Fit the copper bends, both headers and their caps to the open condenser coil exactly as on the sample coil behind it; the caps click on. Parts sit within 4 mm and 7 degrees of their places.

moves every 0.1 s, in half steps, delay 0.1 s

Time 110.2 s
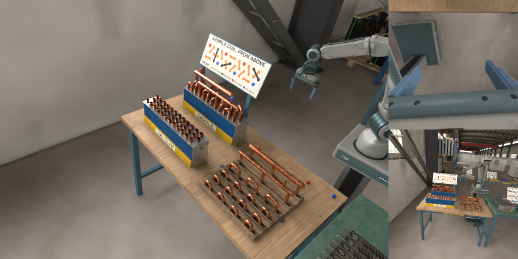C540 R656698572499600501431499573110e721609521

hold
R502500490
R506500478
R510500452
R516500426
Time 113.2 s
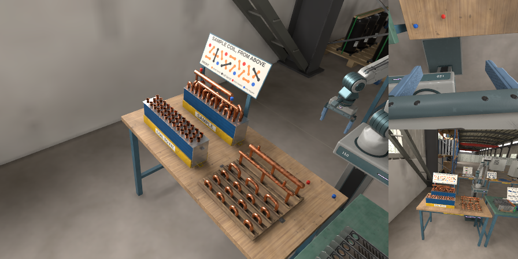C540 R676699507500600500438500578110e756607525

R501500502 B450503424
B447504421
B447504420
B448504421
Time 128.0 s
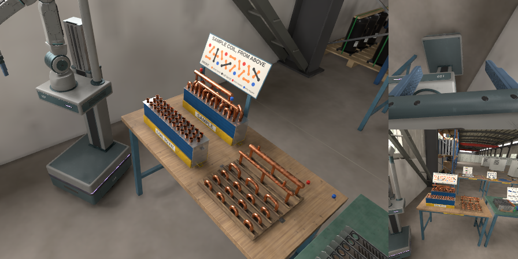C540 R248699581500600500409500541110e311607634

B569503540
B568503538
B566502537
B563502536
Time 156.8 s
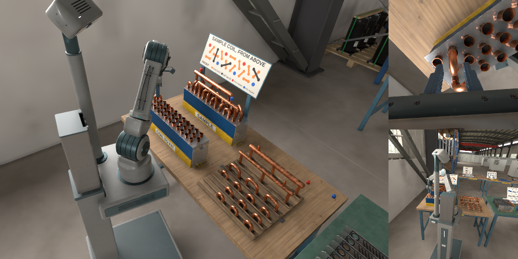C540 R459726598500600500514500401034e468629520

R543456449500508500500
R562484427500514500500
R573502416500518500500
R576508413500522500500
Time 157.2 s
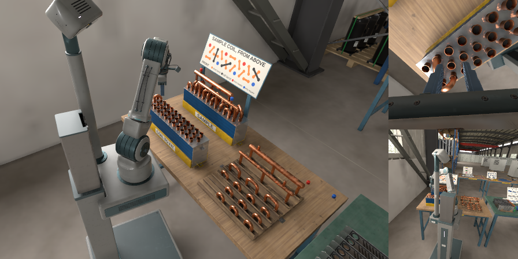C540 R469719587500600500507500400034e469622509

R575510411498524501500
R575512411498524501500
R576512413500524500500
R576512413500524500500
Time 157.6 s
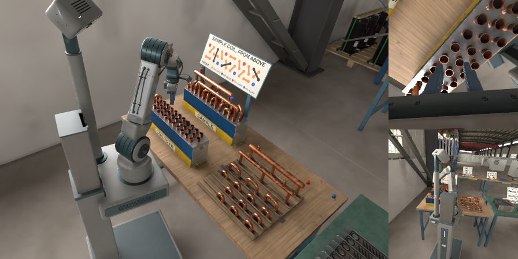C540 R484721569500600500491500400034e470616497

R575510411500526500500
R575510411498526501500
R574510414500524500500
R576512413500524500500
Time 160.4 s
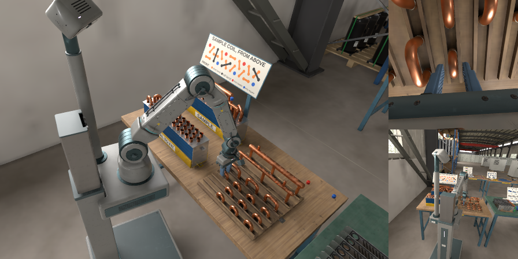C540 R555768487500600500422500438017e512633476

hold
hold
R500488500
R500472500
R495444504
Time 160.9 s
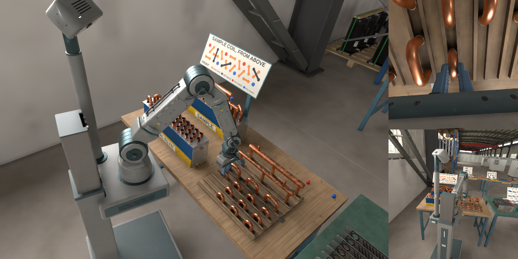C540 R555766487500600500422500438015e512632476

R490416511e442452488
R476400526e426444491
R462402538
R452408551
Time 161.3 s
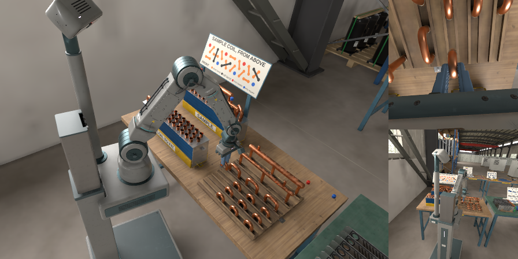C540 R552749491500600500422501438015e501623475

R448410557
R447412558
R445416559
R441426565
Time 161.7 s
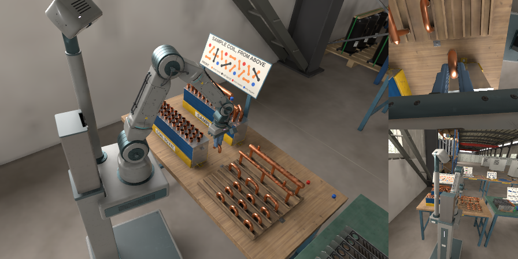C540 R541731502501600500422500438015e483614475

R434438570
R429456577
R425474583
R422488586
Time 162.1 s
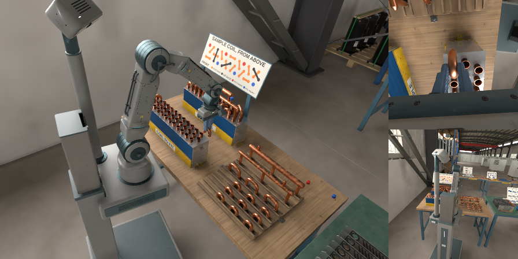C540 R527719517500600500422500438015e470610474

R422494586
R419494585500500500500
R421494584
R422494586
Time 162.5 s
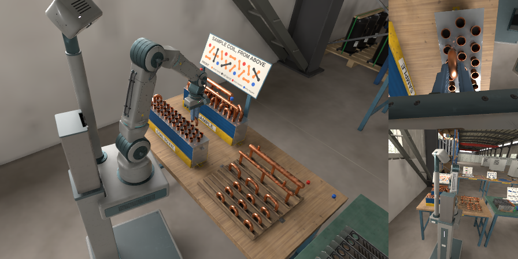C540 R511718534500600500422500438015e466609477

R422496586
R420496587
R420496587
R420494587
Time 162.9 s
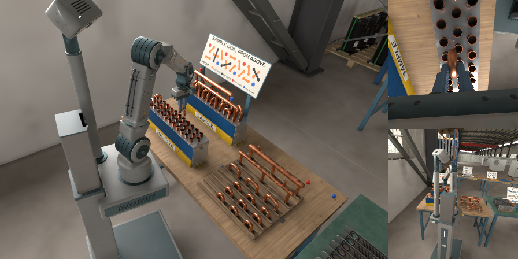C540 R494717552500600500422500438015e465610483

R421494584500500500500
R421494584
R422496586
R424498585
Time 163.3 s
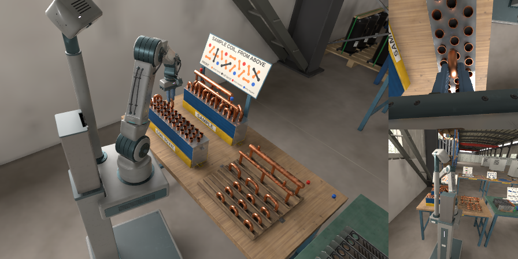C540 R478716570500600500422500438015e465613493

R424502581
R439518566e500528555
R460542543e505526548
R481550521
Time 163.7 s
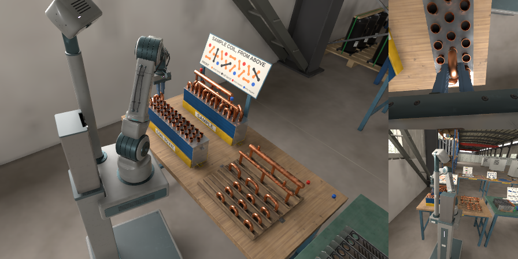C540 R464718585500600499422500438015e464619505

R494540507
R498524501
hold
hold
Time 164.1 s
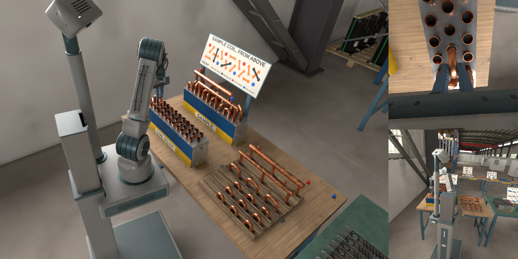C540 R462725587500600500422500438015e465622511

hold
R502504499
R504510498500502500500
R504518498
R502522499
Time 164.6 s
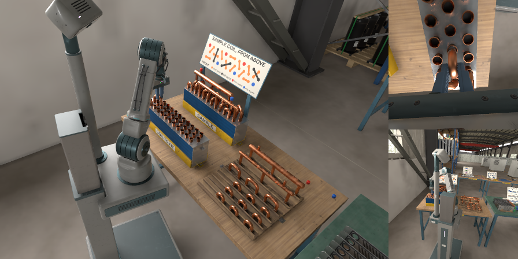C540 R463726587500600500421500438015e465622511

R500522500
R500518500
hold
R500504500
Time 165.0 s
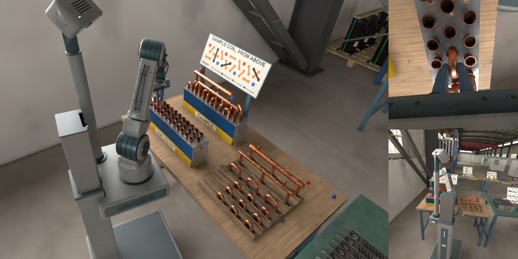C540 R463730587499600500421500439015e465623513

R500504500499500498500
hold
hold
R500500500500500500500
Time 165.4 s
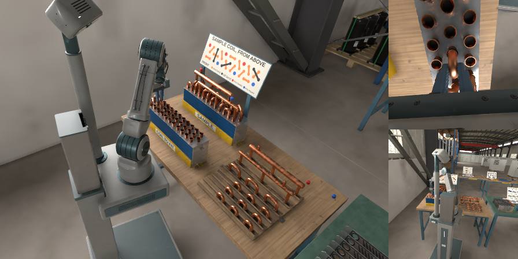C540 R463730586500600500421500439015e465623513

hold
hold
hold
R500500500500500500519
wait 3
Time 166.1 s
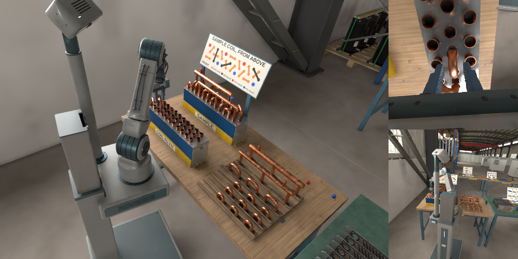C540 R463730587500600500421500439034e465623513

hold
R500488500
R502474499
R507452491
R513436479
R528448453
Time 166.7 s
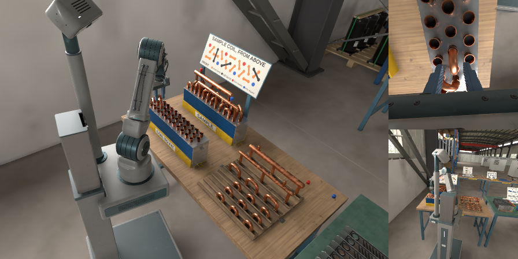C540 R463726586500600500421500439034e464621510

R545476428
R557500410498500501500
R559508405
R558512403
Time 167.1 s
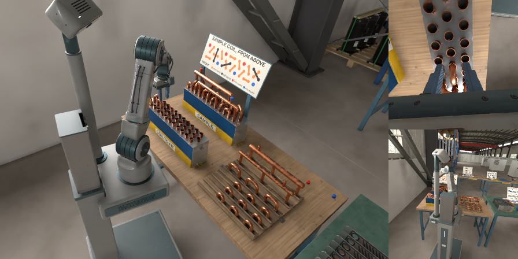C540 R471719573500600500421500439034e464615498

R560512402
R561512404
R559512405
R559512405
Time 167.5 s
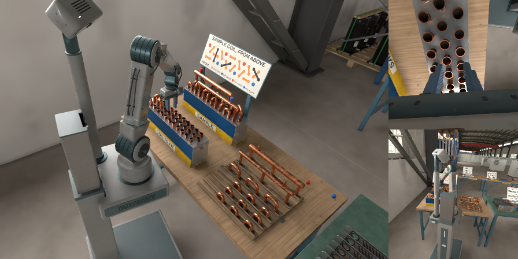C540 R484722554500600500421500439034e463611486

R561512404
R561512404500500500500
R558514403
R559514405
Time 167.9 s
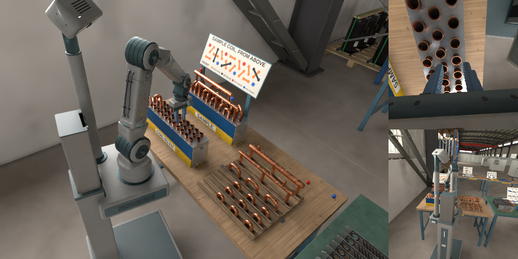C540 R496724534500600500421500438034e461608476

R561512404
R561512404
R559514405500500500500
R559520405
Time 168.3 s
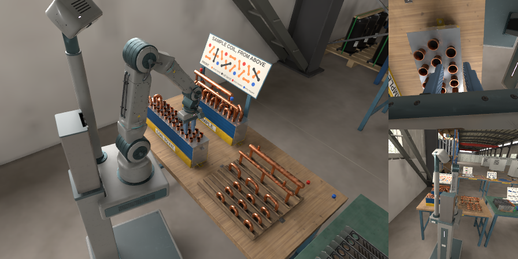C540 R509727514500600500421500438034e461608471

R560524407
R558530407498500501500
R557536410
R557540410
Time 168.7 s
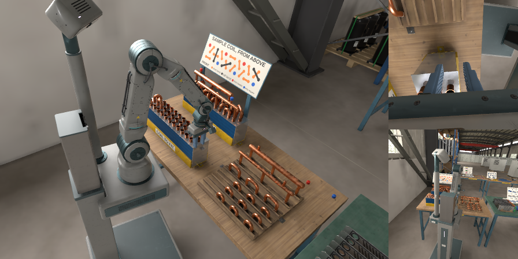C540 R521732495500600500421500438034e466608470

R557542410
R555544411
R556544413
R556544413500498500500e574528470
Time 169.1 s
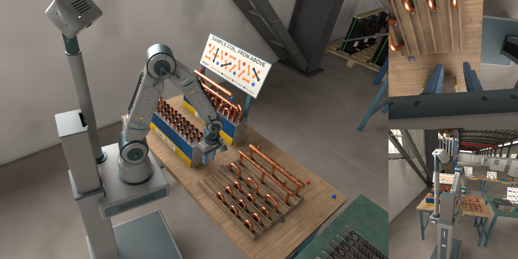C540 R532740476500600500421500438034e479612469

R558544412
R551554417
R543566429
R530576454
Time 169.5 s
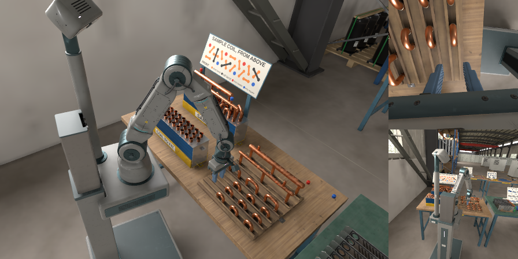C540 R544750459499600500422500438034e495618462

R515578478
R504562494
R500540500
R500518500
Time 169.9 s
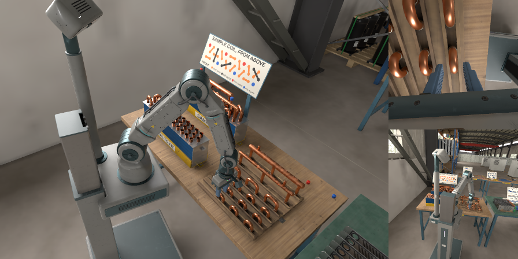C540 R548765452499600500422499438034e509628458

hold
hold
hold
R500500500500500500466
